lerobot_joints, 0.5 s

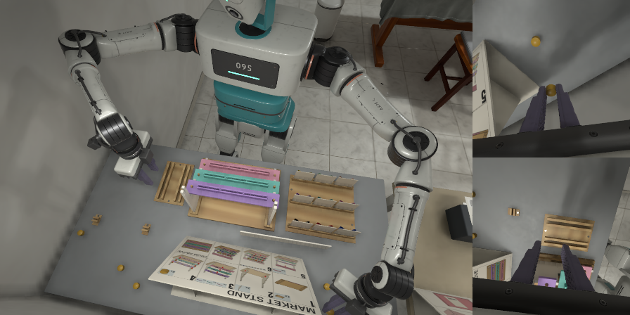R joints 107 41 -103 97 102 -87 -45, 480 -200 1009, 1 0 -100, -99 -16 0, 40. L joints 94 49 -115 52 115 -54 -23, 652 441 906, 36 -13 -92, 35 94 0, 19. Torso joints 387. Base. Camera 681 184 1730, -43 -18 -88, -34 94 -2
{"right_j1.pos": 107.4, "right_j2.pos": 41.1, "right_j3.pos": -103.4, "right_j4.pos": 96.9, "right_j5.pos": 102.4, "right_j6.pos": -86.8, "right_j7.pos": -45.4, "right_grip.pos": 31, "left_j1.pos": 94.3, "left_j2.pos": 48.6, "left_j3.pos": -114.9, "left_j4.pos": 52.4, "left_j5.pos": 114.7, "left_j6.pos": -53.9, "left_j7.pos": -23.3, "left_grip.pos": 15, "t1.pos": 386.8, "forward.pos": 0.0, "left.pos": 0.0, "turn_left.pos": 0.0}

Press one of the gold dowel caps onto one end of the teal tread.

{"right_j1.pos": 107.5, "right_j2.pos": 41.1, "right_j3.pos": -103.3, "right_j4.pos": 96.9, "right_j5.pos": 102.4, "right_j6.pos": -86.9, "right_j7.pos": -45.4, "right_grip.pos": 31, "left_j1.pos": 110.6, "left_j2.pos": 50.6, "left_j3.pos": -116.2, "left_j4.pos": 60.6, "left_j5.pos": 112.4, "left_j6.pos": -66.6, "left_j7.pos": -17.1, "left_grip.pos": 0, "t1.pos": 385.2, "forward.pos": 0.0, "left.pos": 0.1, "turn_left.pos": 0.0}
